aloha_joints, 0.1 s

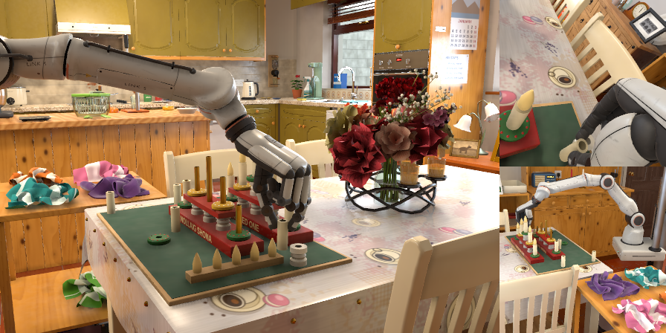R joints -7 37 67 -38 53 28, 840 50 856, -1 0 -100, 92 -38 -1, 4, tips 21 48 176, 22 86 177, 9 62 97, -14 57 86, -30 57 78. Torso joints 333. Camera 695 -863 1136, 8 98 -18, 100 -9 -1
[-0.123, 0.651, 1.166, -0.670, 0.927, 0.487, 0.03, 0.021, 0.048, 0.176, 0.022, 0.086, 0.177, 0.009, 0.062, 0.097, -0.014, 0.057, 0.086, -0.030, 0.057, 0.078, 0.333]

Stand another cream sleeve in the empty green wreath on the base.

[-0.150, 0.580, 1.185, -0.725, 1.023, 0.522, 0.00, 0.022, 0.061, 0.172, 0.024, 0.073, 0.174, 0.009, 0.062, 0.094, -0.014, 0.058, 0.083, -0.030, 0.058, 0.076, 0.333]
